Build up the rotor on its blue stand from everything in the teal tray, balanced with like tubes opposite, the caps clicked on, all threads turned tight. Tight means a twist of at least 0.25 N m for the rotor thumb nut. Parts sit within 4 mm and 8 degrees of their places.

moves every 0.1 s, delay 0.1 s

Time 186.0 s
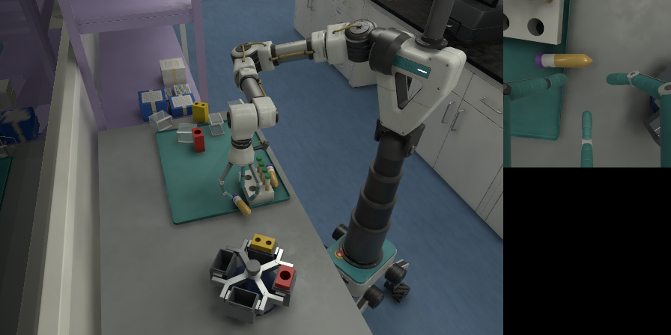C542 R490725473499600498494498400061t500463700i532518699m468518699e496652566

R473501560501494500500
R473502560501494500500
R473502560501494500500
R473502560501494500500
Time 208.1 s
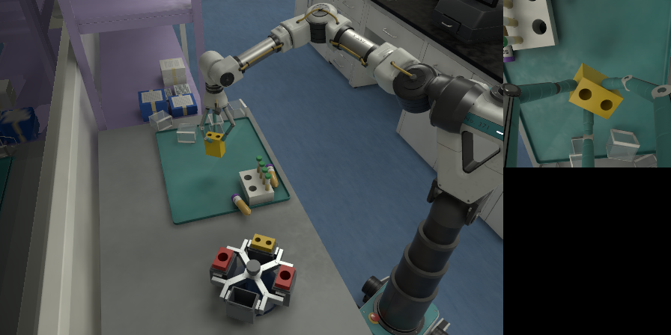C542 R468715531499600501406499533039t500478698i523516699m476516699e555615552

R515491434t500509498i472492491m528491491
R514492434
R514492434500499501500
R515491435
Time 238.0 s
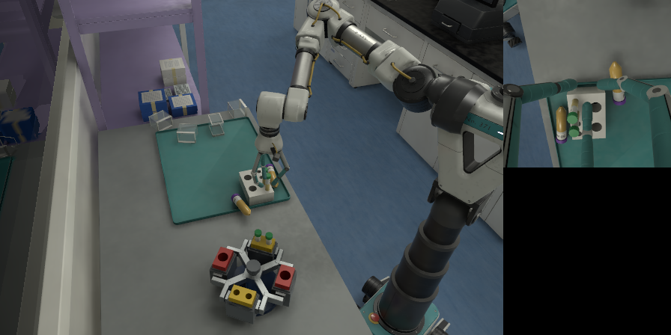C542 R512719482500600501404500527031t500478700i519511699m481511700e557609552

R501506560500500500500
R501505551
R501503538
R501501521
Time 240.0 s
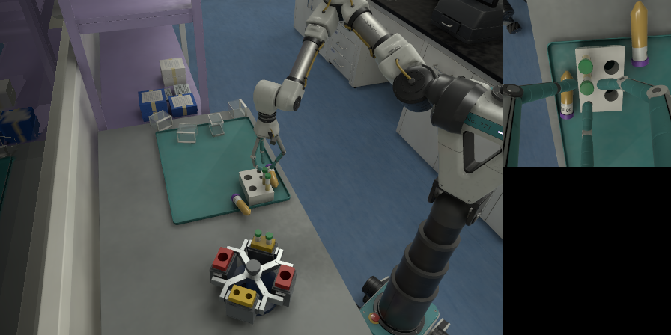C542 R511728508500600500404500527031t500478700i519511699m481511700e567598555

R501506499500500501500
hold
Rt500503500i498499500m503498500
Rt500505500i496497500m505497500
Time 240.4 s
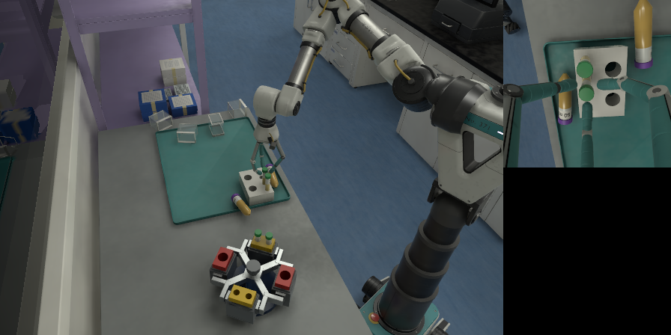C542 R511732508500600500404500527031t500478700i519511699m481511700e566600555

Rt500505500
Rt500505500i496498500m505497500
Rt500505500i496498500m505497500
Rt500505500i496498500
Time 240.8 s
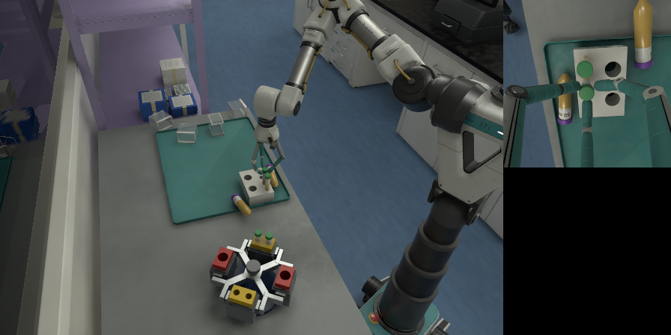C542 R511732508500600500404500527020t500483700i515509699m486508700e566600555

Rt500502499i498499499m503498499
Rt500505497i493496497m508495496
Rt500509496i488493495m513492494
Rt500511496i486492494m514491494
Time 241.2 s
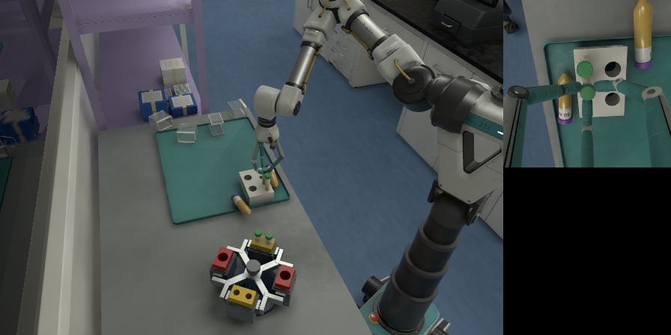C542 R511732508500600500404500527017t500485699i514508699m488507699e566600555

R501496499i486492495
R501483499t500510497
R501466500m514492495e517489505
R502448500e525484506
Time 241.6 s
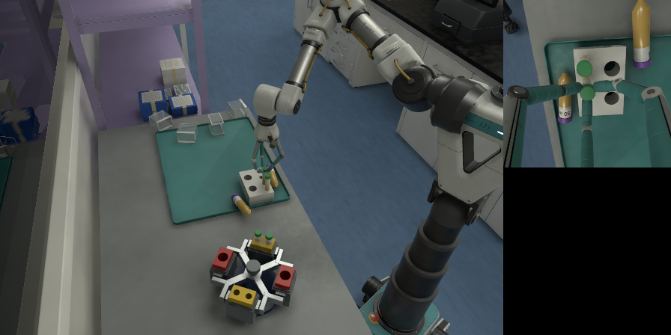C542 R511729508500600500404500527016t500486699i513507699m488507699e566599555

R502437499e529482506
R501431496e527483504
R500433489e520487503
R497445473e501498500
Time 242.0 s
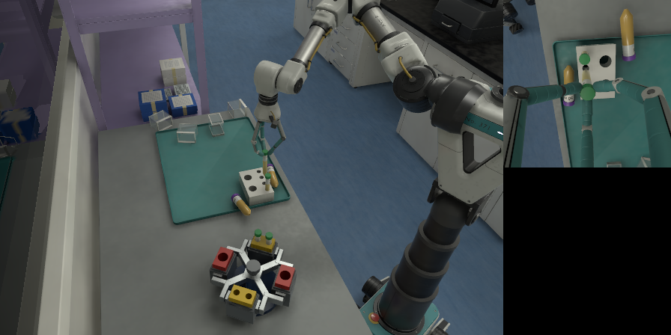C542 R511708508499600500404499527016t500486699i513507699m488507699e576593557

R494460455
R491476441
R488487434
R488492431
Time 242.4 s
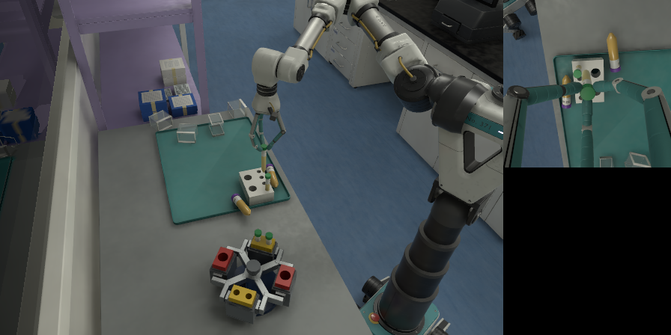C542 R509695492499600500404500527016t500486699i513507699m488507699e573593556

R489493431
R489493431
R489493431
R490493430
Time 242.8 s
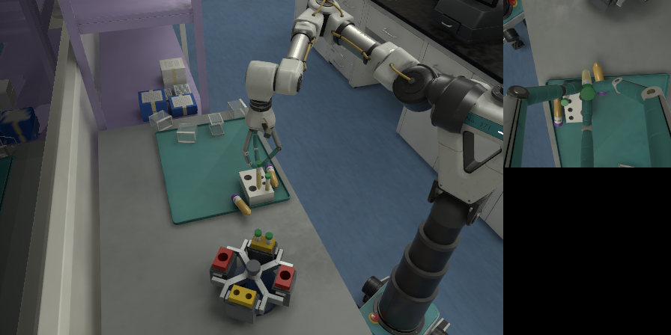C542 R505692469500600500404500527016t500486699i513507699m488507699e553609549

R490493430
R490493430e451581434
R490493430e458555431
R491494430e464528432
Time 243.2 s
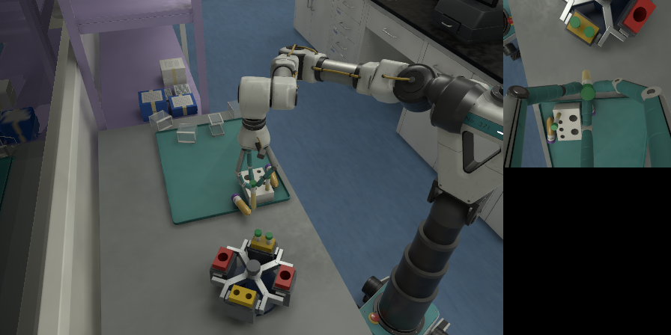C542 R500691445500600499404501527016t500486699i513507699m488507699e533639531

R491497431e469508436
R491503432e474497441
R490508433e479491447
R490511433e482487447
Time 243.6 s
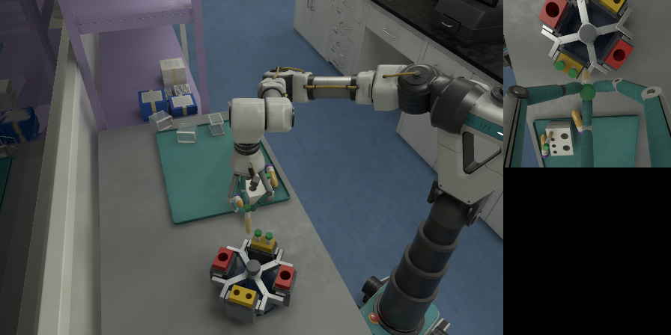C542 R496691421501600500404500527016t500486699i513507699m488507699e521646507

R490512434i486493495e486492445
R490512434e490501441
R491512436e494506440
R492510445e497505448
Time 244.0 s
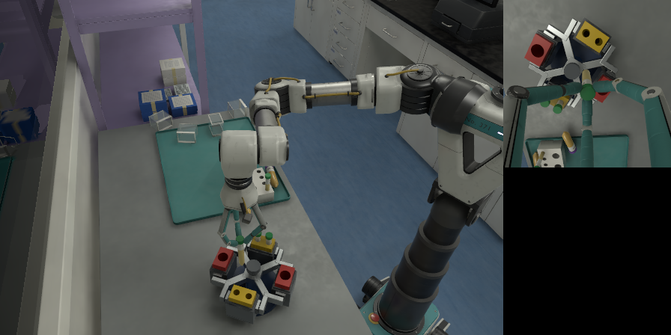C542 R492695397501600500404501527016t500486699i513508699m488507699e516644486

R495508458
R498504476
hold
hold
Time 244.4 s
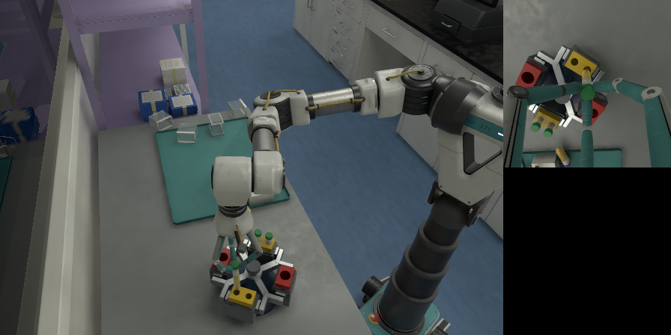C542 R490698384500600500404500527016t500486699i513508699m488507699e515645470

hold
Rt500509498m515493494
hold
hold
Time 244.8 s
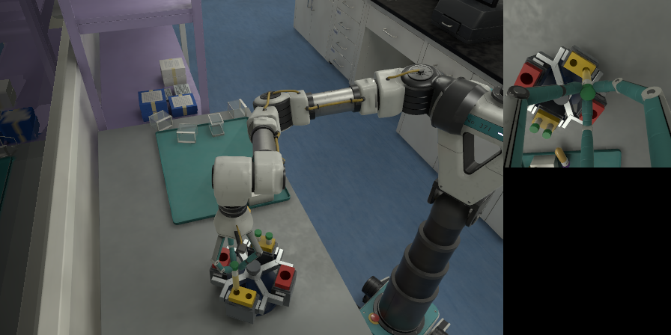C542 R490698383500600500404500527016t500486699i513508699m488507699e515645470

R502498501
hold
hold
hold
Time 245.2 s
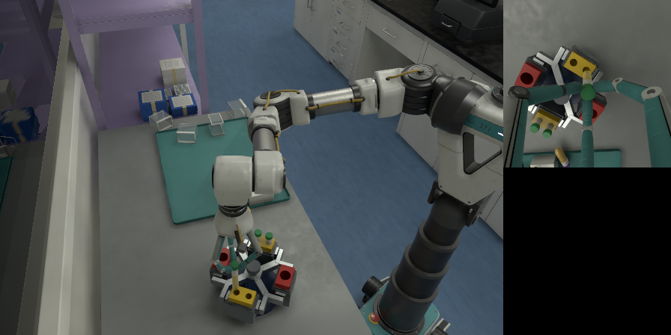C542 R490698384500600500404500527016t500486699i513508699m488507699e515645470

R503507500
R504516500
R504527500
R503533500
R502539500
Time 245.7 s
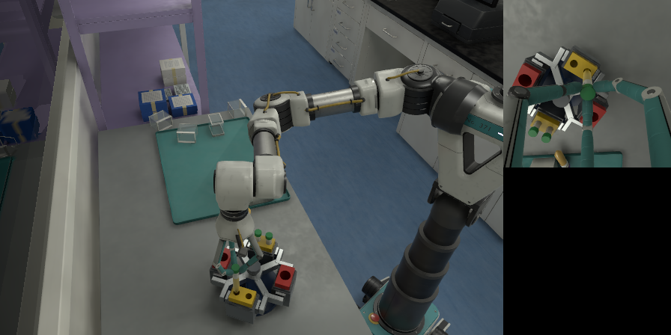C542 R491703384500600500404500527016t500486699i513508699m488507699e516647471

R502542500
R502538500500500501500
R502529500
R501516500
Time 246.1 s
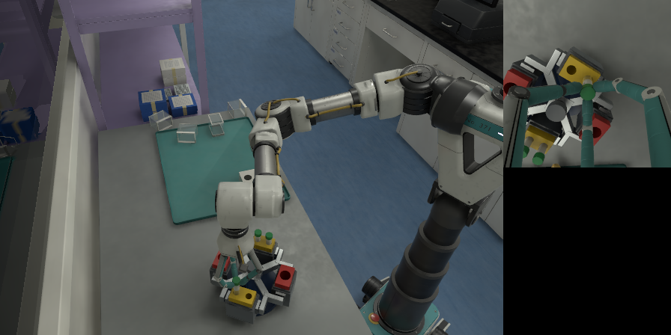C542 R491717384500600500404500527016t500486699i513508699m488507699e517654472

hold
Rt500509497i485494495m514492494
R502499500
hold
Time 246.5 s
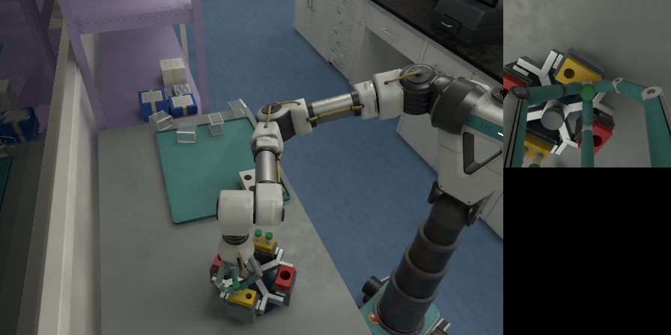C542 R491722384499600500404500527016t500486699i513508699m488507699e518655472

Rt500507498i489495496m511494496
Rt500502500i496498499m504498499
Rt500499500i501500500m499500500
Rt500499500m499501500
Rt500498500i502501500m499501500
Rt500498500i502501500m498501500
Rt500495500i504502500m495503500
Rm496502500
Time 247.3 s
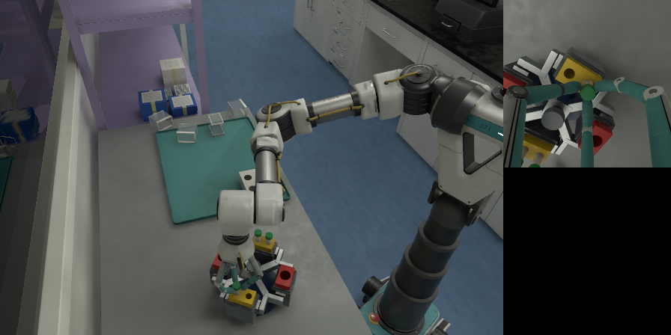C542 R491722384499600500404499527021t500484699i516509699m486509700e518656472

Ri502501500
Rt500499500m499500500
R502496501t500499500
R502485504
R503473510t500498500i501500500m499501500e496486510
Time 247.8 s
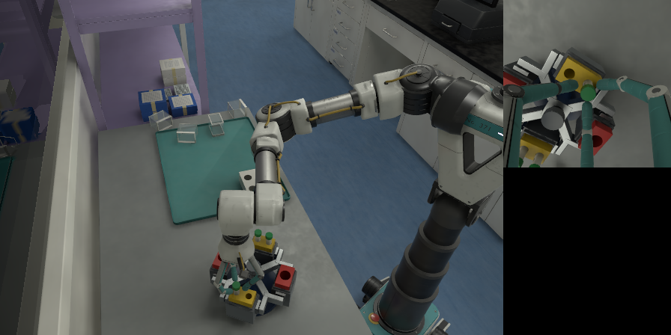C542 R491722384499600500404499527029t500479699i519511699m482511700e518655472

R507472526t500499500
R511479544
R514491557
R514497563
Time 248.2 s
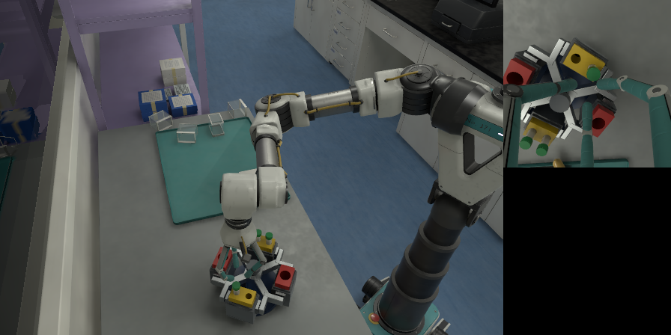C542 R492714391499600500404499527032t500478699i519511699m481511700e517651480

R514501563
R515502563
R515502563501500499500
R515503563
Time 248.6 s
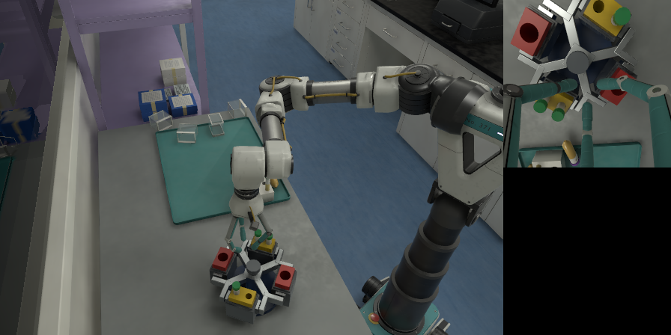C542 R497714413499600499404499527032t500478699i519511699m481511700e520649503

R515503562
R515504562
R514504562
R514505563
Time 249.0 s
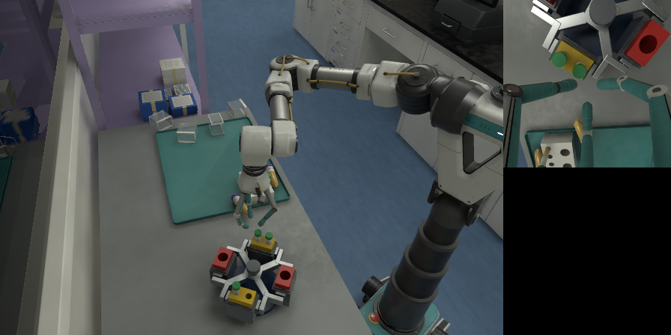C542 R501715435499600500404499527032t500478699i519511699m481511700e529642523

R514505563
R515505563
R515505562
R515505562e543461535
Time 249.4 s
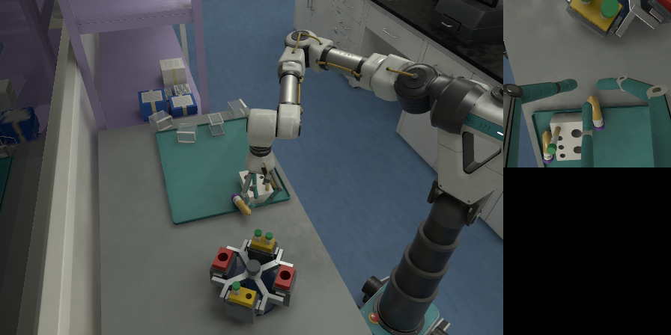C542 R505718458499600500404499527032t500478699i519511699m481511700e541629541

R515506562
R514506562
R514506562
R513505560
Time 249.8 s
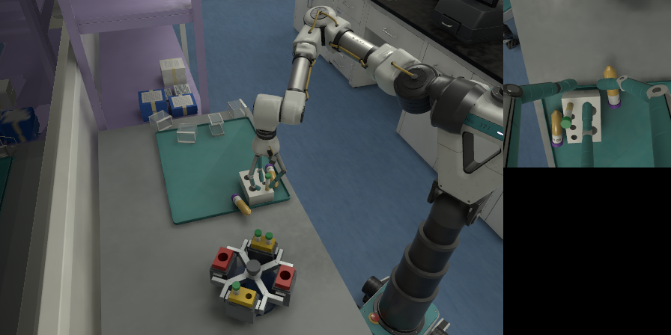C542 R510720479499600500404499527032t500478699i519511699m481511700e556615553

R512504550
R510503538e525484509
R506502522
hold
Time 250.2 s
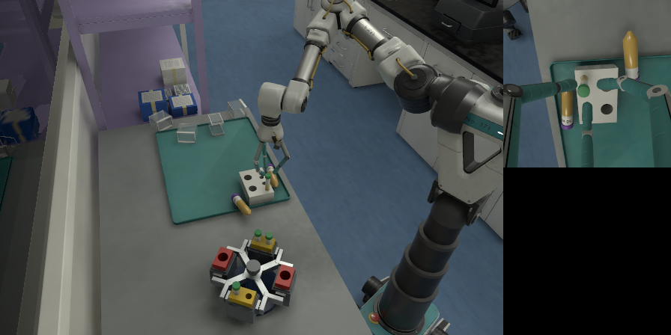C542 R514722498500600500404500527032t500478699i519511699m481511700e569605558

hold
hold
hold
hold
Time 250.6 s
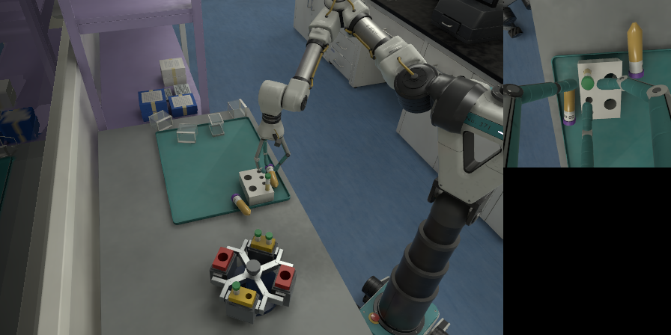C542 R514723500500600500404500527032t500478699i519511699m481511700e570605559

hold
hold
R501499498
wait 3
R501509500
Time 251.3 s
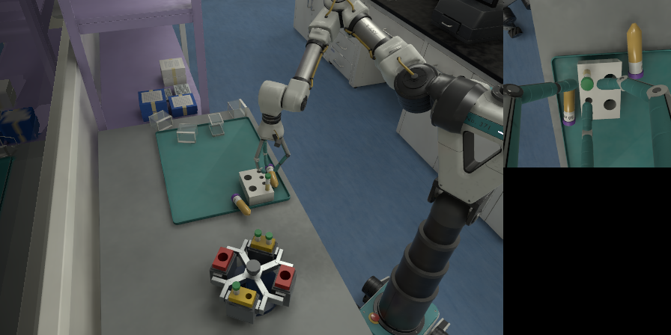C542 R514723500500600500404500527032t500478699i519511699m481511700e570605558

R500520500500500499500
R500525500
R500523499
R501514500
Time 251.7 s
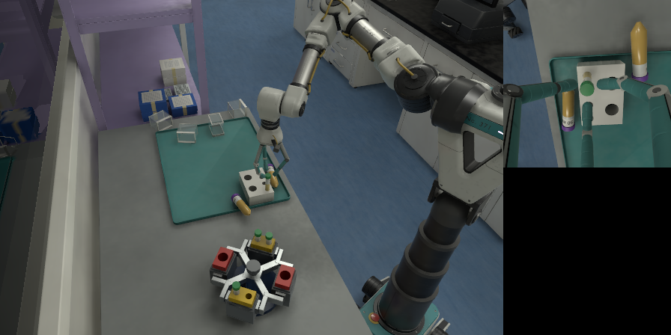C542 R514729500501600500404501527032t500478699i519511699m481511700e567607557

hold
hold
Rt500503500i498499500m503498500
R501499499t500505500i496498500m505497500
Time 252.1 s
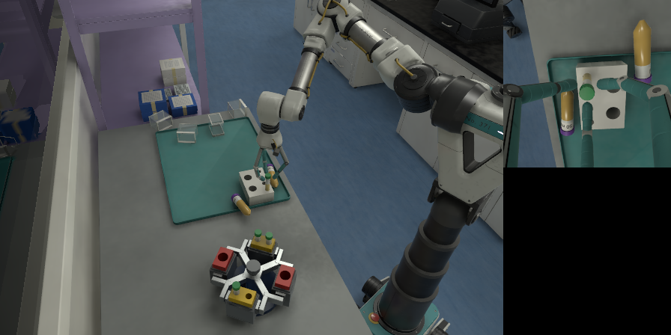C542 R514732500501600500404501527032t500478699i519511699m481511700e565608557

Rt500505500
Rt500505500i496498500m505497500
Rt500505500i496498500m505497500
Rt500505500i496498500m505497500
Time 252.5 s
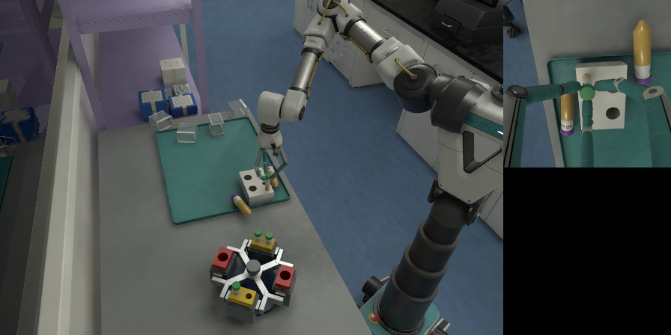C542 R514732500501600500404501527020t500484699i515509699m487508700e565608557

Rt500501500i499499500m502498499
Rt500505498i493496498m508495497
Rt500509496i488493495m513492494
Rt500511496i485492494m515492494
R501496499
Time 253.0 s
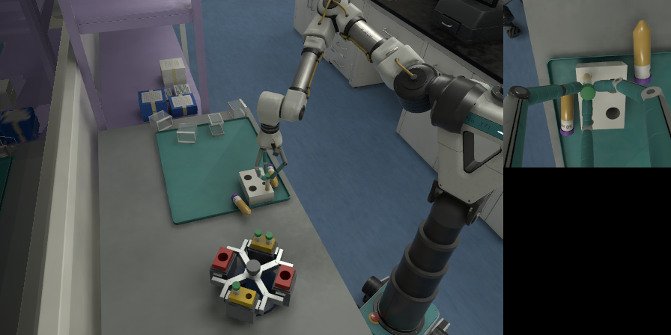C542 R514732500501600500404501527016t500486699i514508700m488507700e565608557

R501484499
R501468498m514492494
R500454491
R499446481e510497504
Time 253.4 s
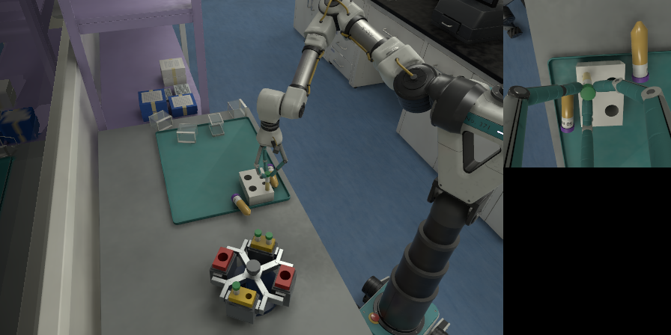C542 R514728500501600500404501527016t500486699i514508699m488507700e567606557

R497451465e495507499
R495460453e479517493
R494470443e465525487
R492474439e457531481
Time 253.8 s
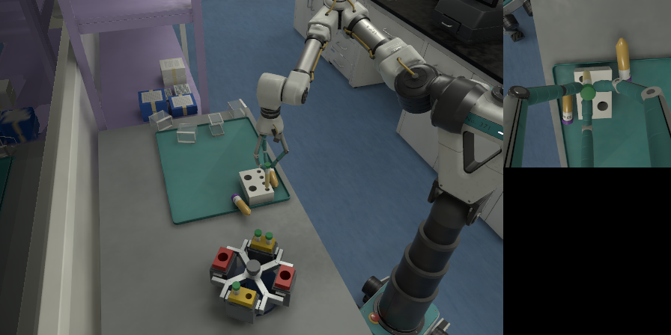C542 R513711490500600500404500527016t500486699i514508699m488507699e567607557

R492476438e455535478
R492476438
R493476438
R493476438
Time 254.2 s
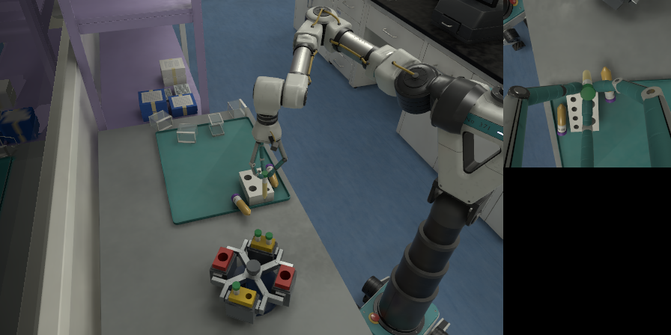C542 R510703469500600500404500527016t500486699i514508699m488507699e552619550

R494476438
R494476438
R494477437
R493480437
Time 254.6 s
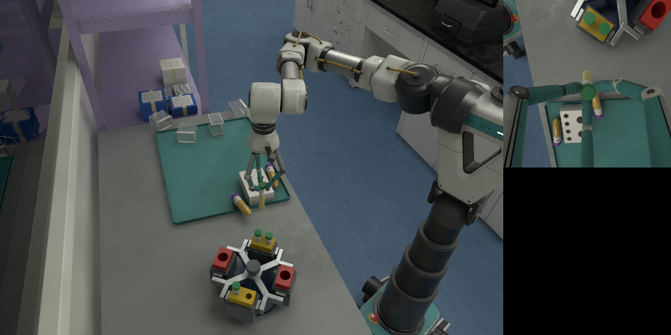C542 R507695448501600500404501527016t500486699i514508699m488507699e535632534

R493485436
R493492435e472514439
R494496435e476504440
R493497435e480494444
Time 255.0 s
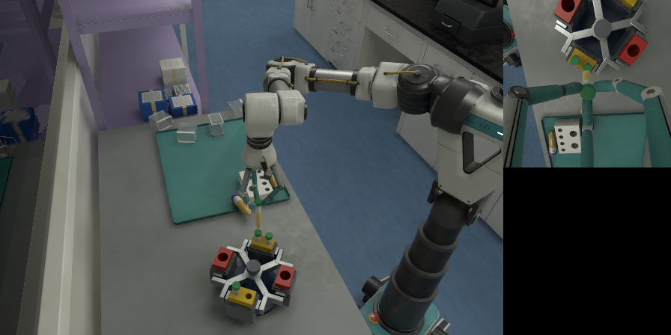C542 R504690426501600500404501527016t500486699i514508699m488507699e522642511

R494498435e483488444
R493498435e486486443
R493499435e490491442
R493499438e494496443
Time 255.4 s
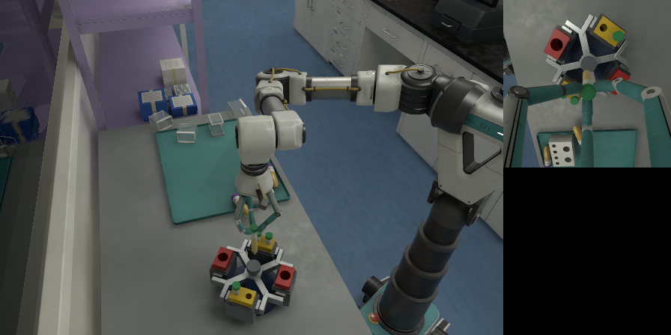C542 R501689403501600501404501527016t500486699i514508699m488507699e516639490

R495499448e497494453
R497498460e499490467
R498498477e499489481
Re500495495
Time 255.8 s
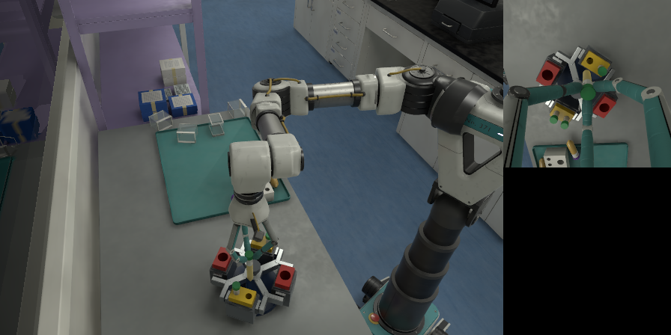C542 R499689383501600501404501527016t500486699i514508699m488507699e514636471

hold
R502498501499500501500
hold
hold
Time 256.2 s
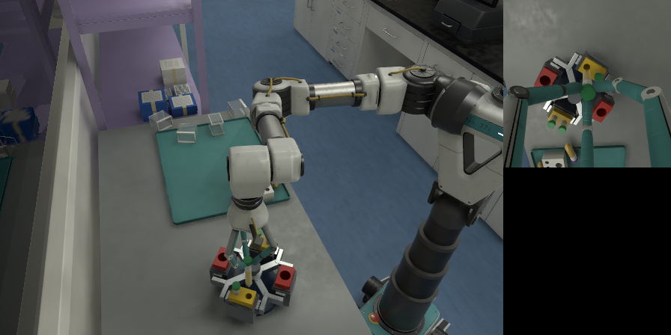C542 R498689381501600500404501527016t500486699i514508699m488507699e514634470

R502511500500500501500
R503523500500500502500
R504532501
R504533500500500502500t500509497i485493494
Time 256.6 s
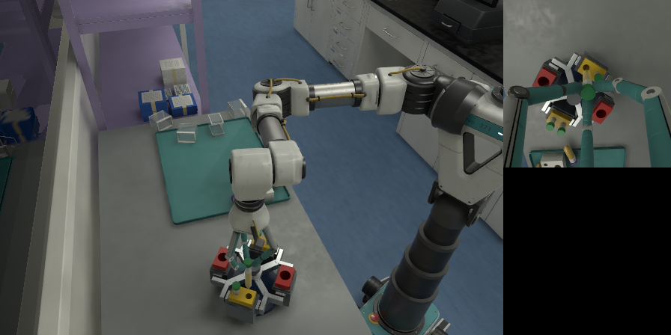C542 R498693381499600500404499527016t500486699i514508699m488507699e514636470

R503533500
R502535500
R501541500
R501545500e503518503
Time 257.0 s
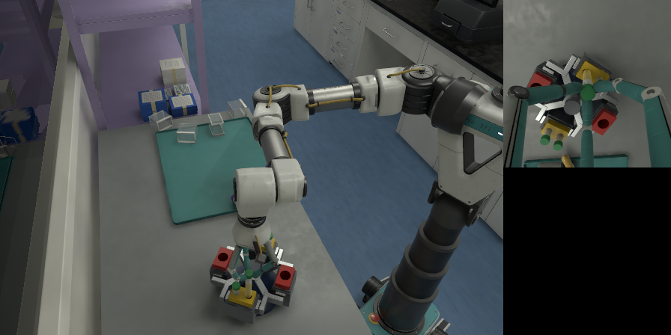C542 R499705381498600500404498527016t500486699i513508699m488507699e515642471

R502541500e503516503
R502531500e502511501
R502517500
R502507500
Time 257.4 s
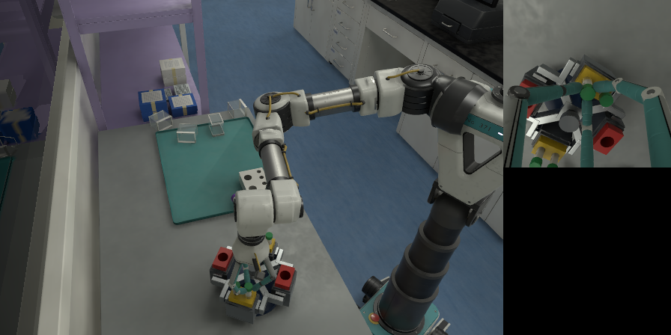C542 R499719381498600500404498527016t500486699i513508699m488507699e516647472

hold
hold
hold
Rm515493494
hold
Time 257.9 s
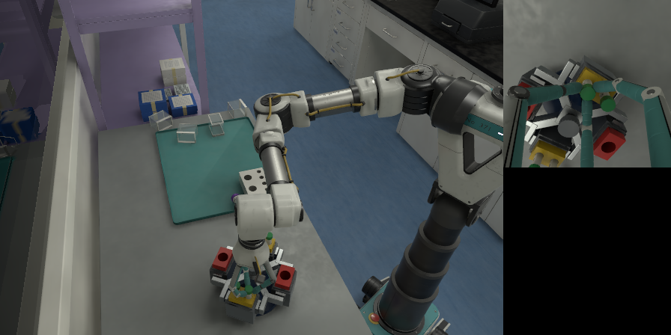C542 R499721381498600500404498527016t500486699i513508699m488507699e516648472

hold
R502498501
hold
hold
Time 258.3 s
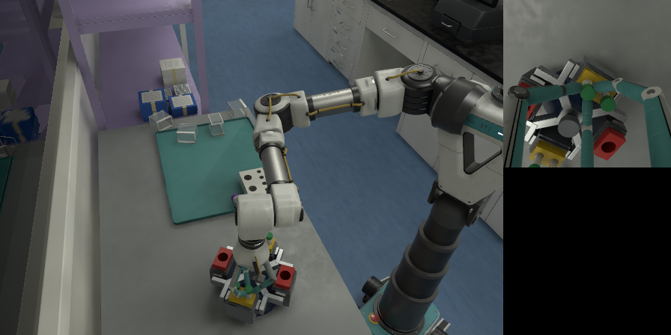C542 R499721381498600500404498527016t500486699i513508699m488507699e516648472

hold
Rt500507498i489494496m511495496
Rt500502500i496498499m504498499
Rt500499500i501500500m499500500
Rt500499500i501501500m499501500
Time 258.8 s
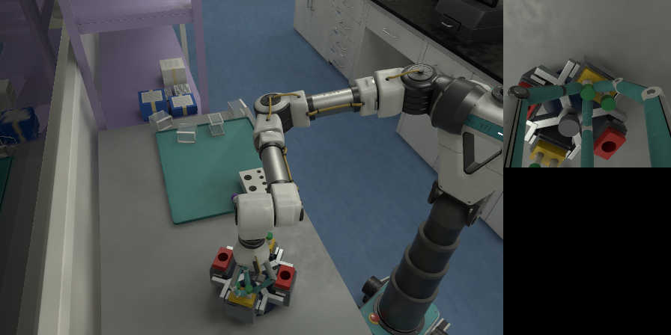C542 R499721381498600500404498527017t500486699i514508699m488507700e516648472

Rt500498500i501501500m499501500
Rt500498500i502501500m498501500
Rt500495500i504502500m495503500
Ri503502500
Rt500497500
